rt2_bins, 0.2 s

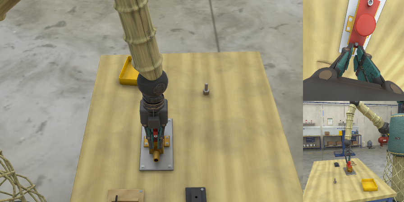R 543 -470 94, 0 1 -100, 78 -63 0, 13. Base. Camera 15 -1209 1026, 44 62 -65, 79 -61 -5

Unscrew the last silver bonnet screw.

0 135 140 128 128 128 128 225 128 128 128
